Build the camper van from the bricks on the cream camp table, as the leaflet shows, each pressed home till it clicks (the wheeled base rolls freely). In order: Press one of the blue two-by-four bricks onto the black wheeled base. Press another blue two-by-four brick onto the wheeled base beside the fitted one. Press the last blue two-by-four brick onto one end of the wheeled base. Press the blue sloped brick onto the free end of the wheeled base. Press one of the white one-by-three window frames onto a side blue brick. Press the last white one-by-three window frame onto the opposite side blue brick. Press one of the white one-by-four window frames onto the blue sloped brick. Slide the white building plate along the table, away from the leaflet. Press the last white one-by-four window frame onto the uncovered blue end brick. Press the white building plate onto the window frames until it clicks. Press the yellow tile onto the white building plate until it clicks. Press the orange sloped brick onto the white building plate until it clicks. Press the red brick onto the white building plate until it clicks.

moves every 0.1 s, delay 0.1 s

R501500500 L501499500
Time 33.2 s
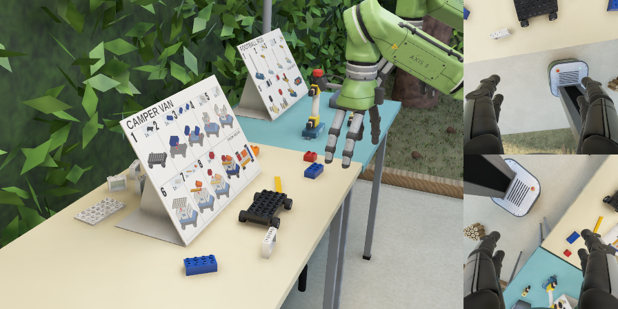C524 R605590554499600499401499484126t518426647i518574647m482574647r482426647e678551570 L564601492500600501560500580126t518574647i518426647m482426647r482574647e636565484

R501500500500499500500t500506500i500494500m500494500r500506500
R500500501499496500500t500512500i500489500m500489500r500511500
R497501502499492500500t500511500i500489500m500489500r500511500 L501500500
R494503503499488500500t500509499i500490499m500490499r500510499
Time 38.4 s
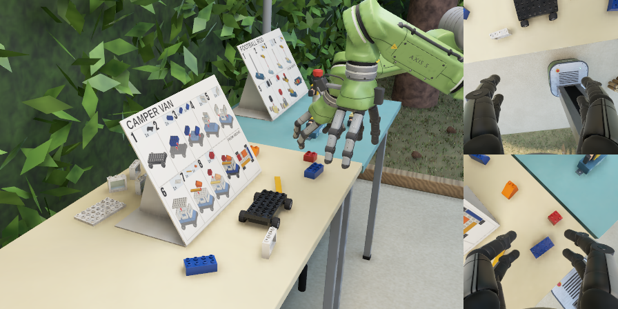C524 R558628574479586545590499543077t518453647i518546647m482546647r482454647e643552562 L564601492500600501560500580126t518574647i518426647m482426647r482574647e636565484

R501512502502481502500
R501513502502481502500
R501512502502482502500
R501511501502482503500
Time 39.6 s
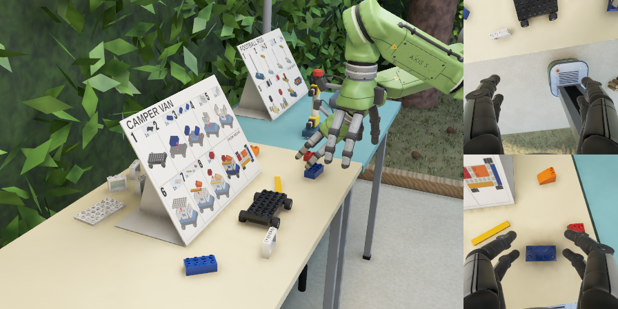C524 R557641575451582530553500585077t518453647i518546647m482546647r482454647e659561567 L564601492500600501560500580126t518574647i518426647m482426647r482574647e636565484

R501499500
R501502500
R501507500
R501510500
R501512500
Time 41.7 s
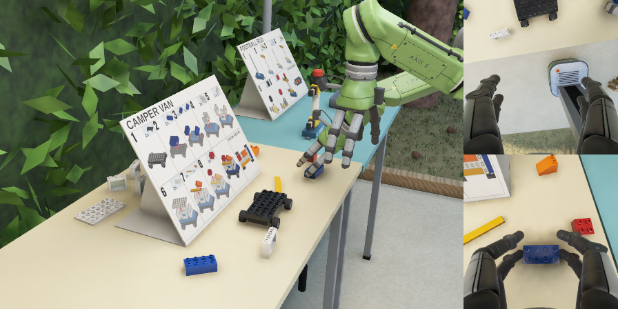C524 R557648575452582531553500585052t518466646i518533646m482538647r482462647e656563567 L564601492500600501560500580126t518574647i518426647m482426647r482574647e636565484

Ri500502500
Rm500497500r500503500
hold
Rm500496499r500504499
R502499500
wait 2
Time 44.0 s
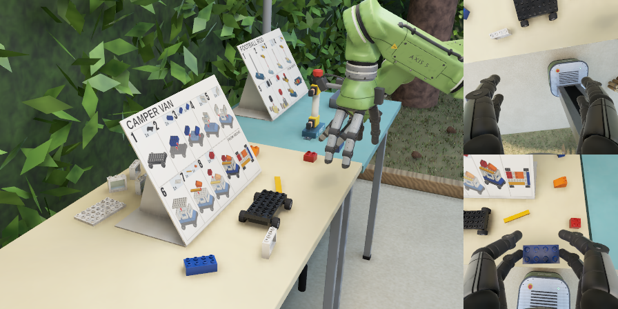C524 R568623563447582522539500592058t518463647i518537647m482538647r482462647e674557569 L564601492500600501560500580126t518574647i518426647m482426647r482574647e636565484

Rm500493499
Rr500508499
hold
Rm500492499 B501502499
B501504499
B501505499
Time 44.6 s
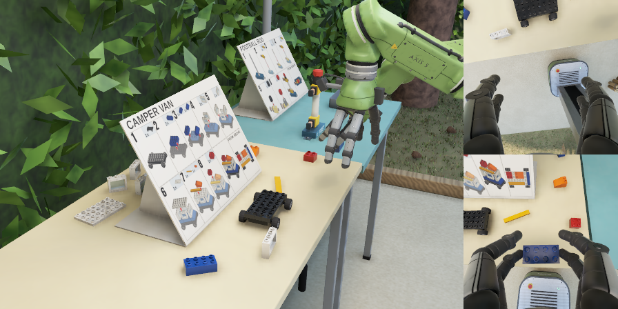C524 R568623563447582522539500592058t518463647i518537647m482538647r482462647e674557569 L564601492500600500560500580126t518574647i518426647m482426647r482574647e636565483

B502506498
Rr500509499 B503507497
B503508497
Rr500509498 B502509497
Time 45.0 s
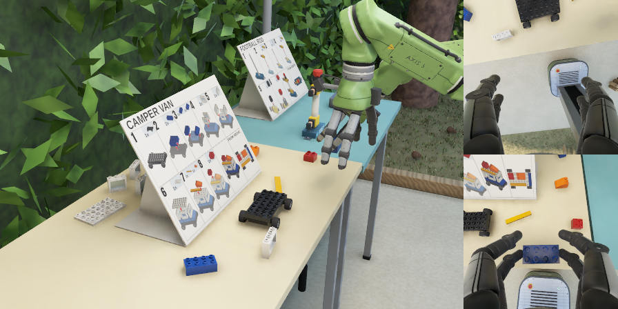C524 R566623561447582523540500592058t518463647i518537647m482538647r482462647e672557567 L562601491500600501560500580126t518574647i518426647m482426647r482574647e634565482

Rm500491498 B503509497
B503509497
B503510497
Rm500491499r500509499 B503510497
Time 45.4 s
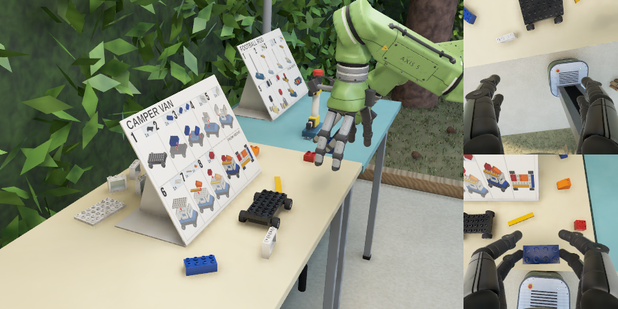C524 R564623560448582523540500591058t518463647i518537647m482538646r482462646e670557564 L559601489500600501561500579126t518574647i518426647m482426647r482574647e630565479

B503509497
B503508497
B502508498
Rm500490499r500510499 B502507498
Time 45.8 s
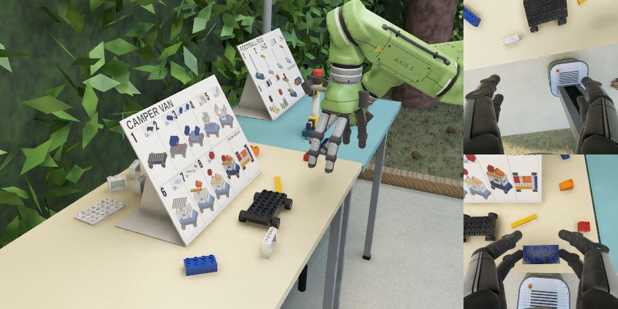C524 R561623558448582524541500591058t518463647i518537647m482538646r482462646e667557561 L555601487500600501562500579126t518574647i518426647m482426647r482574647e627565477

B502506498
B502504498
B501503499
hold
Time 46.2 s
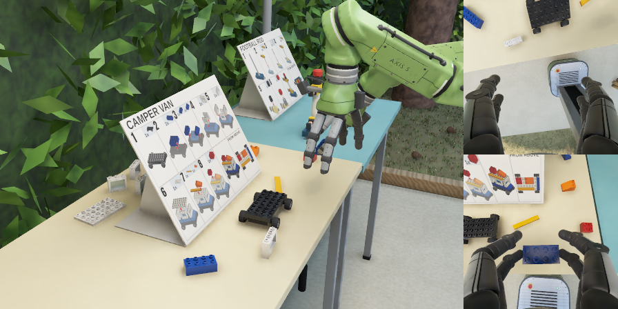C524 R559623556448582524542500591058t518463647i518537647m482538646r482462646e666557559 L553601486500600501562500578126t518574647i518426647m482426647r482574647e625565475

hold
B500501500
Rm500490500 B501503499
Rm500489500r500511500 B502505498
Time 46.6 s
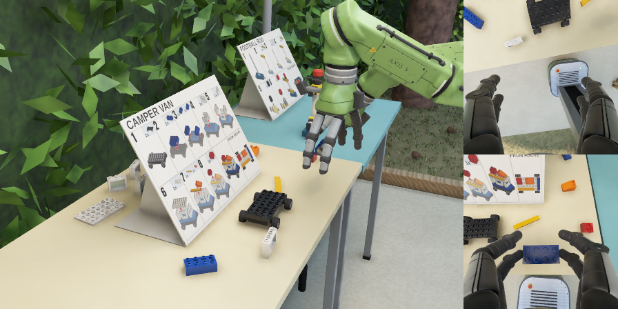C524 R559623556448582524542500591058t518463647i518537647m482538646r482462646e665557559 L553601486500600501562500578126t518574647i518426647m482426647r482574647e624565475

B502506498
Rm500489499 B502508498
B502509497
Rm500489498r500511498 B503509497
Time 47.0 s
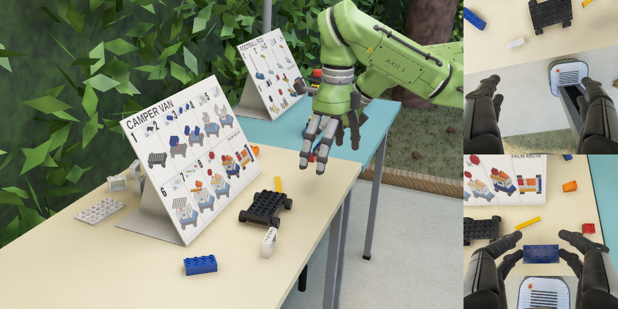C524 R557623555448582524542500591058t518463647i518537647m482538647r482462647e664557557 L551601485500600500563500578126t518574647i518426647m482426647r482574647e622565473

B503509497
B503509497
Rm500489498 B503510497
B503510497
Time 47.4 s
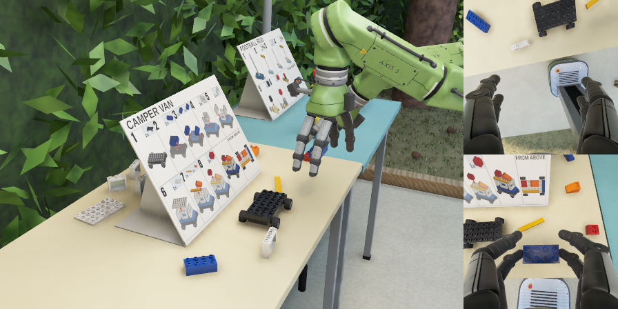C524 R555623553448582525543500590058t518463647i518537647m482537647r482462647e661557554 L547601483500600501563500577126t518574647i518426647m482426647r482574647e619565471

B503509497
Rm500489498r500512498 B503508497
B502507497
B502506498
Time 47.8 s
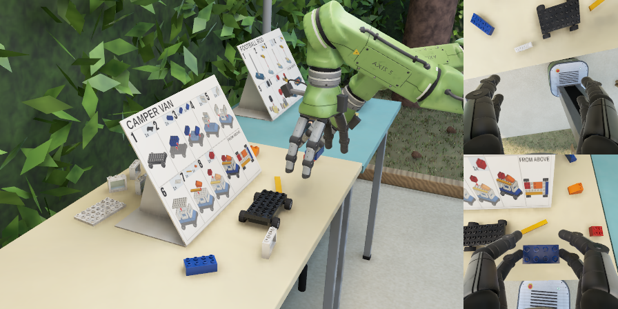C524 R552623551449582525544500590058t518463647i518537647m482537647r482463647e658557551 L544601481500600501564500577126t518574647i518426647m482426647r482574647e615565468

Rm500488498 B502505499
B501504499
Rr500512497
hold
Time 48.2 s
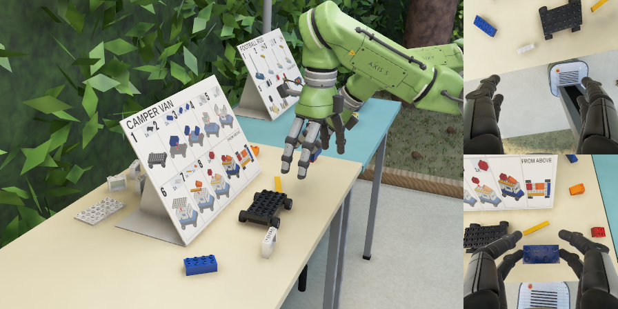C524 R550623550449582525545500590058t518463647i518537647m482538647r482463647e657557550 L542601480500600501564500576126t518574647i518426647m482426647r482574647e613565467

B501501500
B501503499
Rm500488497 B501504498
B502505498
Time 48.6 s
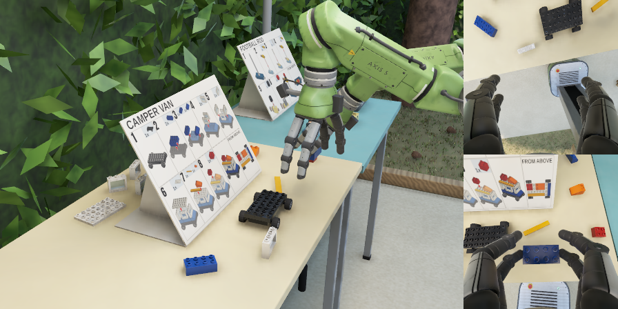C524 R550623550449582525545500589058t518463647i518537647m482538647r482463646e656557549 L542601480500600500565500576126t518574647i518426647m482426647r482574647e613565466

Rm500487498 B502507498
Rr500512499 B502508498
B503509497
B503509497
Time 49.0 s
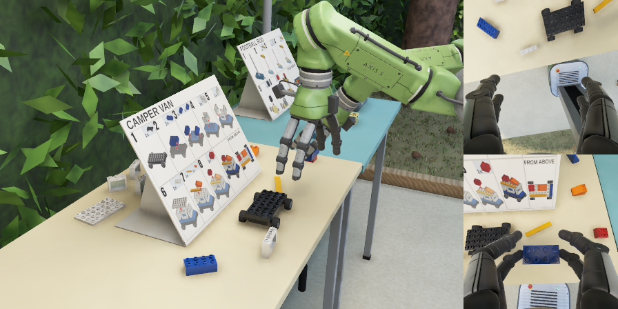C524 R548623549449582526545500589058t518463647i518537647m482538646r482463646e655557547 L539601479500600500565500576126t518574647i518426647m482426647r482574647e611565465

B503510497
B503510497
B503510497
B503509497
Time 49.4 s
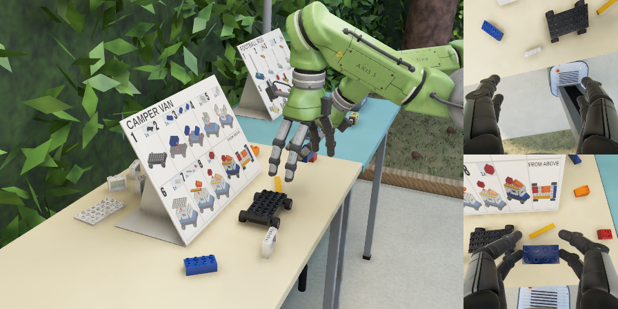C524 R545623547449582526546500589058t518463647i518537647m482537646r482462646e652557545 L536601477500600501566500575126t518574647i518426647m482426647r482574647e607565462

B503508497
Rm500487499r500513499 B503508497
B502507498
Rr500514498 B502505498
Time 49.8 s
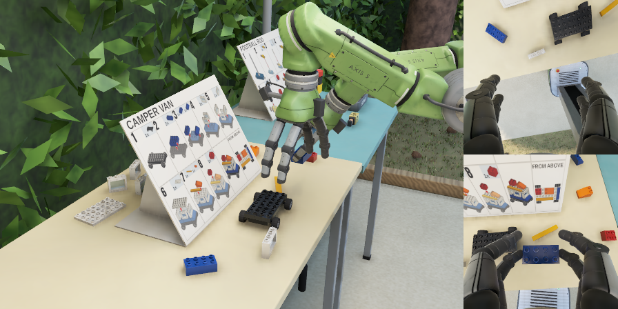C524 R543623545449582527547500588058t518463647i518537647m482537646r482462647e649557542 L533601475500600501566500575126t518574647i518426647m482426647r482574647e604565460

B501504499
hold
B500501499
B501501499
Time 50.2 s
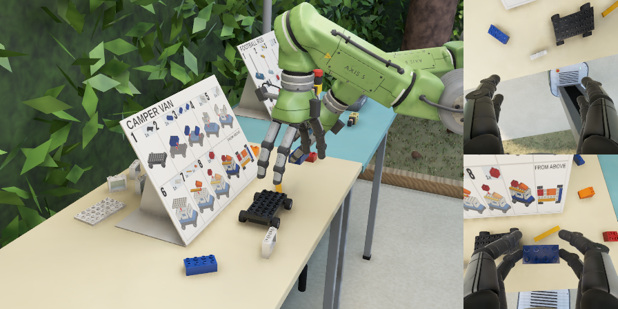C524 R541623544450582527547500588058t518463647i518537647m482537647r482463647e648557541 L531601474500600501567500575126t518574647i518426647m482426647r482574647e602565459

B501502499
B501504499
B501505499
B502506498
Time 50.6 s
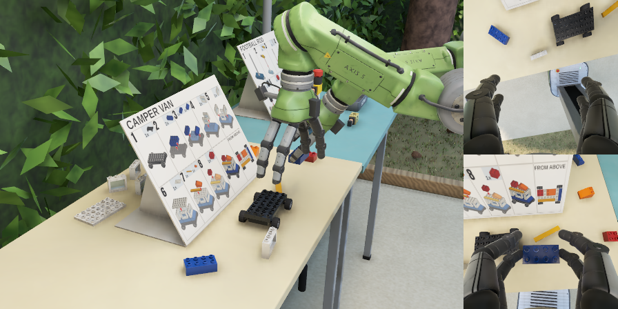C524 R541623544450582527547500588058t518463647i518537647m482537647r482463647e647557540 L531601474500600500567500574126t518574647i518426647m482426647r482574647e601565459

B502507497
B503509497
B503509497
Rm500486498 B503510497
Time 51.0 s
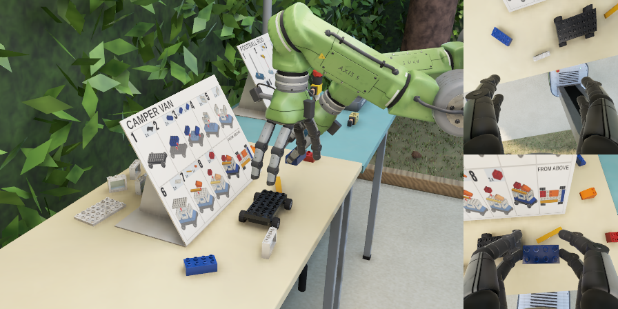C524 R539623543450582527548500588058t518463647i518537647m482537647r482463647e645557538 L528601473500600501567500574126t518574647i518426647m482426647r482574647e598565457

B503510497
Rr500514497 B503510497
B503509497
B503509497
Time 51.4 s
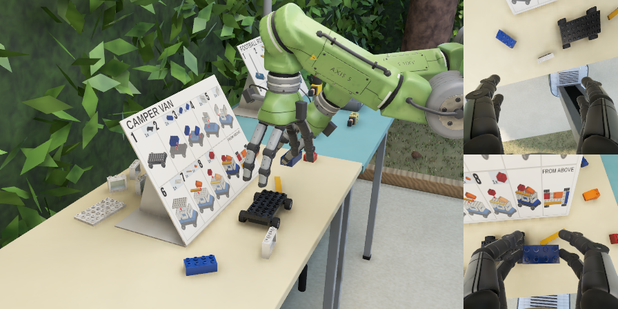C524 R536623541450582528549500587058t518463647i518537647m482537647r482463647e642557535 L524601471500600501568500573126t518574647i518426647m482426647r482574647e595565454

B503508497
Rr500514498 B502507498
B502506498
B501505499
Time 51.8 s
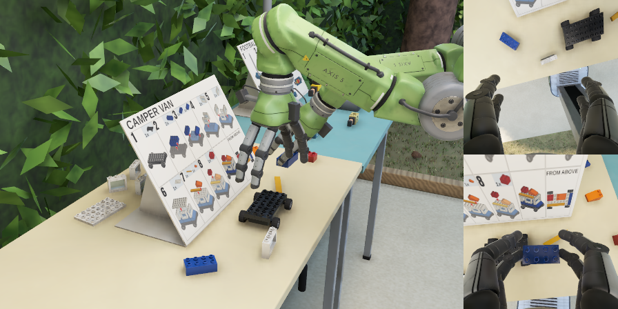C524 R533623539450582528550500587058t518463647i518537647m482537647r482463646e640557533 L521601470500600501569500573126t518574647i518426647m482426647r482574647e592565453

Rm500486497 B501503499
hold
hold
Rr500515498 B500502499
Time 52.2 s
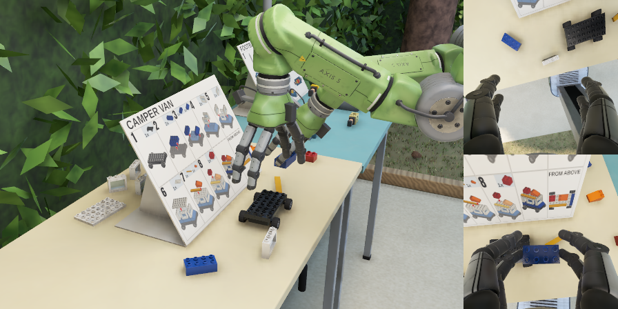C524 R532623538450582529550500587058t518463647i518537647m482537646r482463646e638557532 L520601469500600501569500572126t518574647i518426647m482426647r482574647e590565452

B501503499
Rm500485498 B502505499
B502506498
B502507497
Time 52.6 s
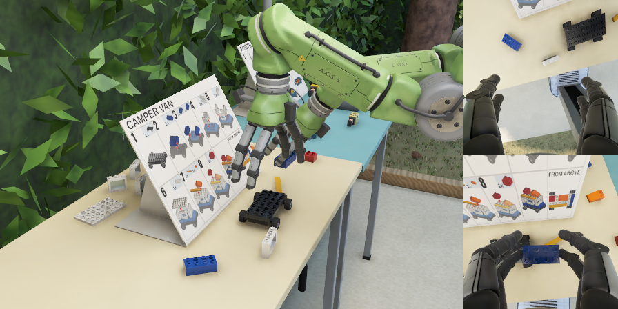C524 R532623538450582529550500587058t518463647i518537647m482537646r482463646e638557531 L519601469500600500569500572126t518574647i518426647m482426647r482574647e589565451

B502508497
B503509497
B503509497
B503510497
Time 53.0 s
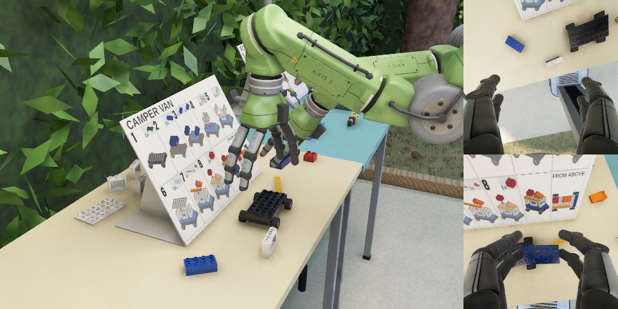C524 R529623537451582529551500586058t518463647i518537647m482537646r482463646e635557529 L516601467500600501570500572126t518574647i518426647m482426647r482574647e586565449

B503510497
B503509497
B503509497
B503509497
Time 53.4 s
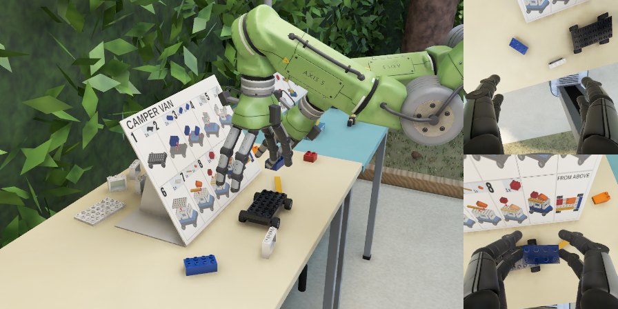C524 R526623535451582530552500586058t518463647i518537647m482537646r482463646e632557526 L512601466500600501570500571126t518574647i518426647m482426647r482574647e582565447

B502507498
B502506498
B501505499
B501504499
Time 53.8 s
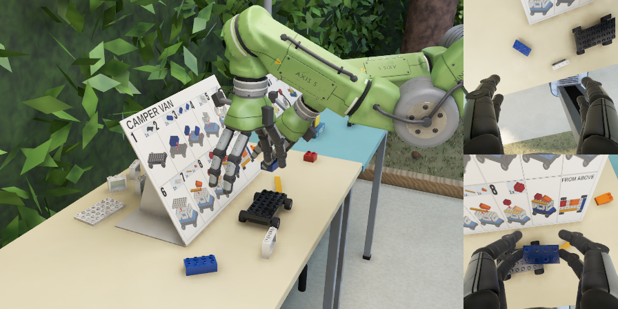C524 R524623534451582530552500585058t518463647i518537647m482537646r482463646e630557524 L509601465500600501571500570126t518574647i518426647m482426647r482574647e579565445

hold
Rm500484498
Rr500516498 B501501499
B501503499
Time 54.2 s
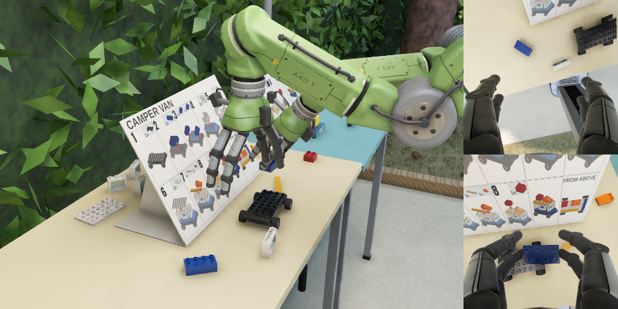C524 R523623533451582530552500585058t518463647i518537647m482537646r482463646e629557523 L509601464500600501571500570126t518574647i518426647m482426647r482574647e578565445

B501505499
B502506498
B503507497
B503508497
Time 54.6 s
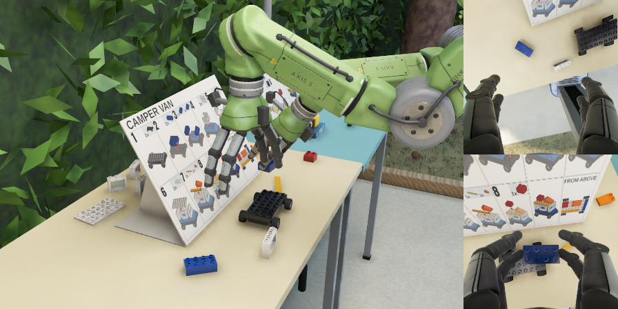C524 R522623533451582530553500585058t518463647i518537647m482537647r482463647e628557522 L507601464500600500571500570126t518574647i518426647m482426647r482574647e577565444

B503509497
B503510497
B503510497
B502509497
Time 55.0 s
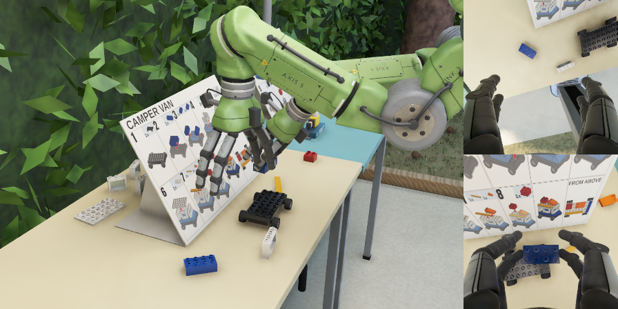C524 R519623531452582531554500584058t518463647i518537647m482537647r482463647e625557520 L504601462500600501572500569126t518574647i518426647m482426647r482574647e573565442

B502509497
B503508497
B503507498
B502506498
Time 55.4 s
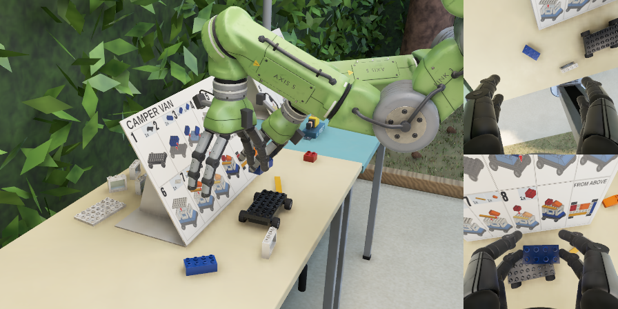C524 R517623530452582531554500584058t518463647i518537647m482537647r482463647e622557517 L500601461500600501573500569126t518574647i518426647m482426647r482574647e570565440

B501505499
hold
hold
Rr500516497
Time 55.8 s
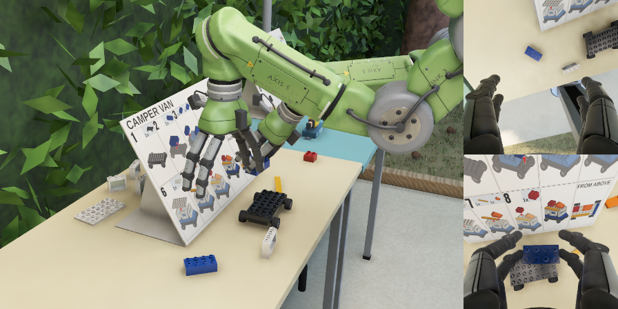C524 R515623529452582531555500584058t518463647i518537647m482537647r482463647e621557516 L498601460500600501573500568126t518574647i518426647m482426647r482574647e568565439

hold
hold
hold
hold
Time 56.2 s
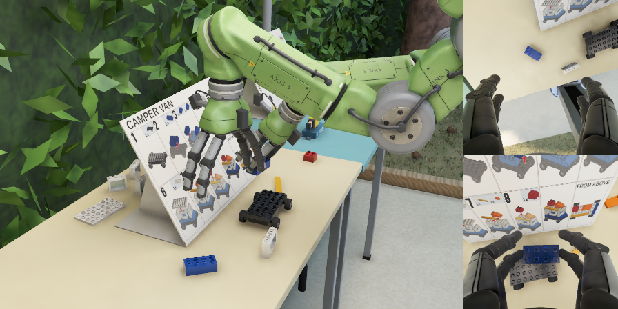C524 R515623529452582531555500584058t518463647i518537647m482537647r482463647e621557516 L499601460500600501573500568126t518574647i518426647m482426647r482574647e568565439

Rm500483497
hold
hold
R504500496500499500500
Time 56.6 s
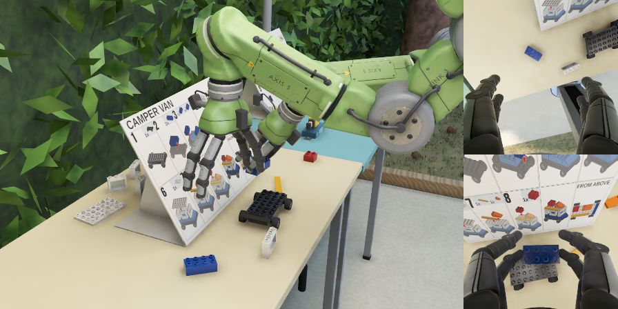C524 R515623529452582531555500584058t518463647i518537647m482537647r482463647e621557516 L499601460500600501573500568126t518574647i518426647m482426647r482574647e568565439

R507502491500498500500
R511504484500496500500
R515506478500494500500
R516512477500493500500
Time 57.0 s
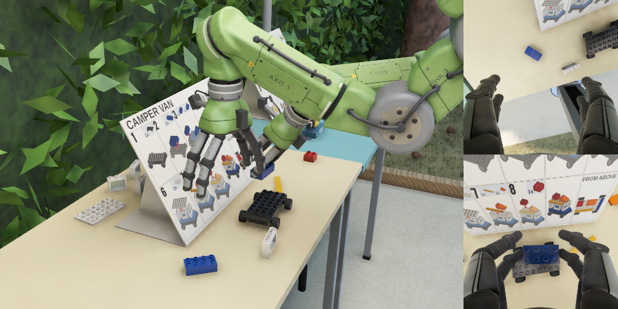C524 R518624524451582529551500586058t518463647i518537647m482537647r482463647e623557516 L499601460500600501573500568126t518574647i518426647m482426647r482574647e568565439

R514518480500493501500
R510523487500493500500
R506524494500494500500
R502518497
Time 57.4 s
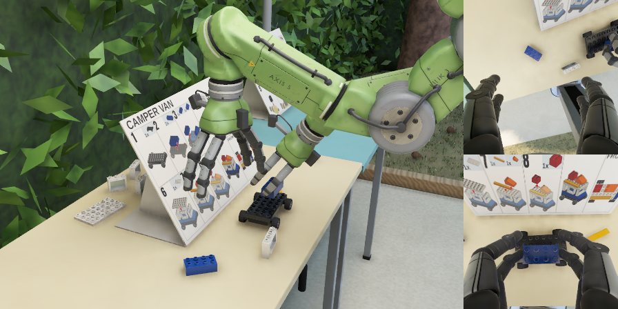C524 R523632516448582524542499591058t518463647i518537647m482537647r482463647e628559517 L499601460500600501573500568126t518574647i518426647m482426647r482574647e568565439

R501511499
R500505500499499500500
hold
hold
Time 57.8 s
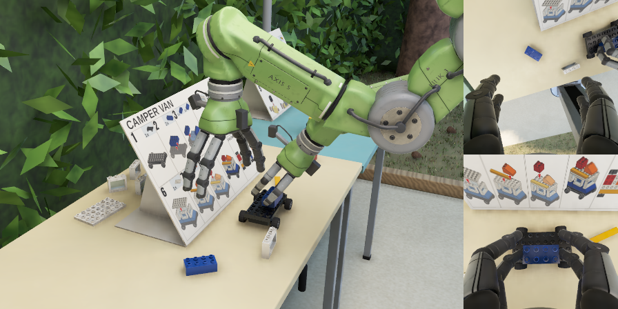C524 R523637516448582523540500592058t518463647i518537647m482537647r482463647e627561517 L499601460500600501573500568126t518574647i518426647m482426647r482574647e568565439

hold
R502501500
R503503501500499500500
R503505501
R502505501m500483496
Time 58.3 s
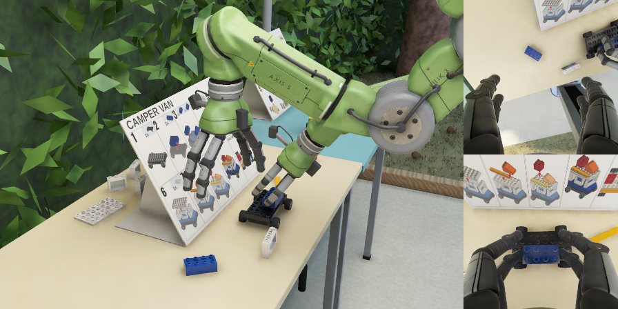C524 R524638516447582522539500592058t518463647i518537647m482537647r482463647e628561517 L499601460500600501573500568126t518574647i518426647m482426647r482574647e568565439

R501503500
hold
Rm500483497r500517497
hold
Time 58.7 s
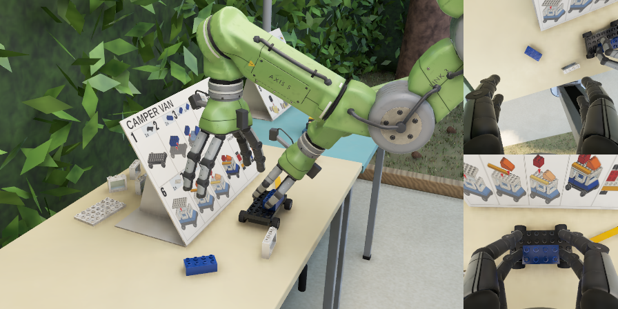C524 R524639516447582522539500592058t518463647i518537647m482537646r482463647e628561517 L499601460500600501573500568126t518574647i518426647m482426647r482574647e568565439

hold
R501499500
R501497500
hold
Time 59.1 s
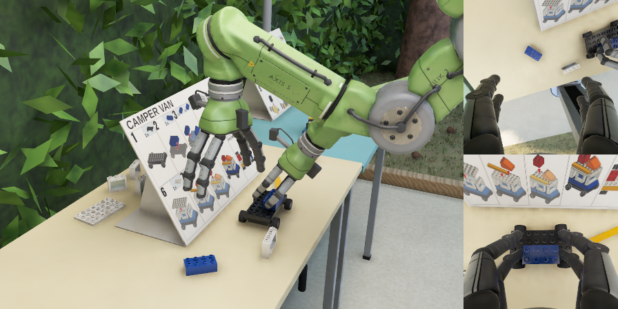C524 R524639516448582522539500592058t518463647i518537647m482537646r482463647e628561517 L499601460500600501573500568126t518574647i518426647m482426647r482574647e568565439

hold
R500501500
R500502500m500483498
hold
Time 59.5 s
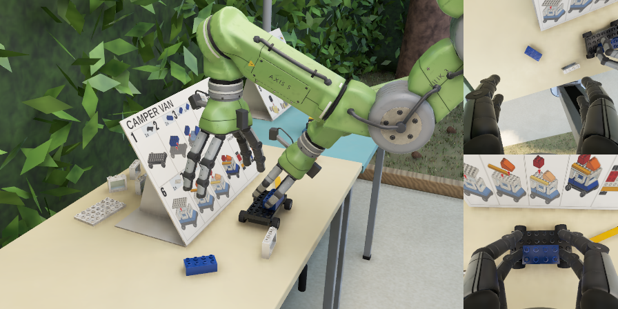C524 R524639516448582522539500592058t518463647i518537647m482537646r482463647e628561517 L499601460500600501573500568126t518574647i518426647m482426647r482574647e568565439

hold
R501499500r500517496
R501497500
R501497500500499500500
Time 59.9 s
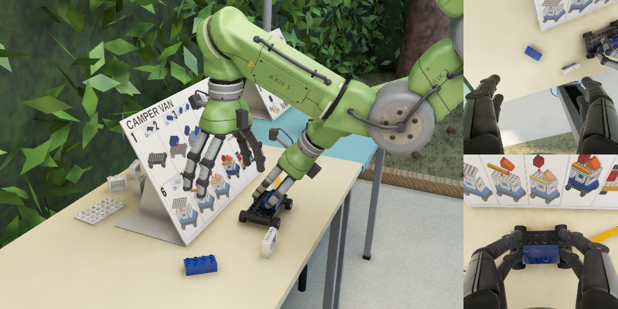C524 R524639516448582522539500592058t518463647i518537647m482537647r482463646e628561517 L499601460500600501573500568126t518574647i518426647m482426647r482574647e568565439

Rr500517497
R501501500
R500502499
Rm500482497
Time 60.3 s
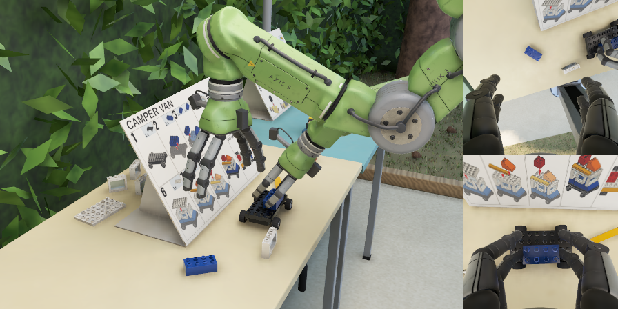C524 R524639516447582522538500592058t518463647i518537647m482537647r482463646e628561517 L499601460500600501573500568126t518574647i518426647m482426647r482574647e568565439

R501500500
hold
R501500500
hold
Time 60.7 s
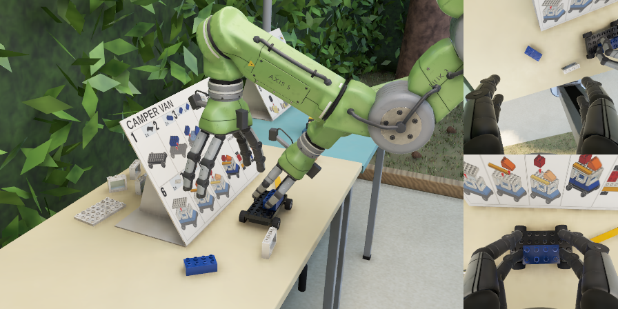C524 R524639516447582522538500592058t518463647i518537647m482537647r482463646e628561517 L499601460500600501573500568126t518574647i518426647m482426647r482574647e568565439

R501501500r500517498
Rt500497499i500503500m500485497r500514498
Rt500493499i500508500m500490498r500509499
Rt500493500m500492498r500507499
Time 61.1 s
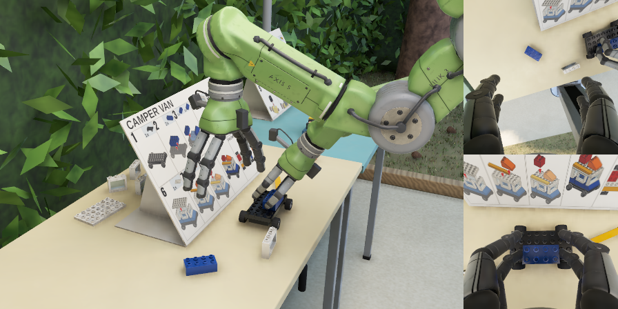C524 R524639516447582522538500592061t518461647i518538647m482537647r482463646e628561517 L499601460500600501573500568126t518574647i518426647m482426647r482574647e568565439

Rm500493499r500506500
Rm500494499r500505500
Rm500496500r500504500
Rm500497500r500503500
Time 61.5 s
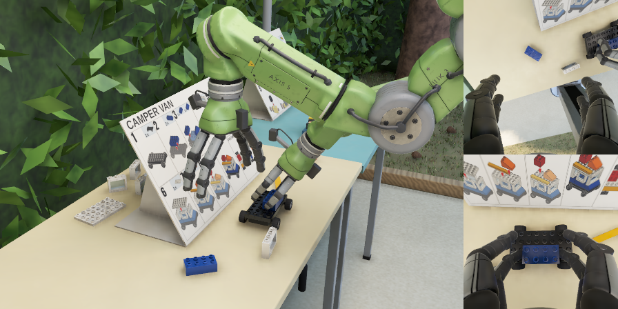C524 R524639516447582522538500592073t518455647i518544647m482537646r482462647e628561517 L499601460500600501573500568126t518574647i518426647m482426647r482574647e568565439

Rm500499500r500502500
Rm500499500r500501500
Rm500501500r500500499
Rm500502500r500499500
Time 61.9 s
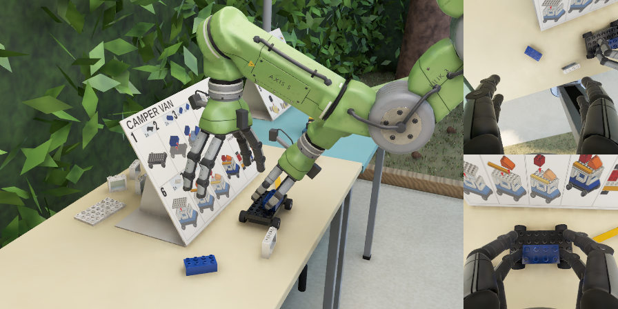C524 R524640516447582522538500592073t518455647i518544647m482538646r482461647e628561517 L499601460500600501573500568126t518574647i518426647m482426647r482574647e568565439

Rm500503500r500498500
Rm500504500r500497500
Rm500504500r500496500
hold
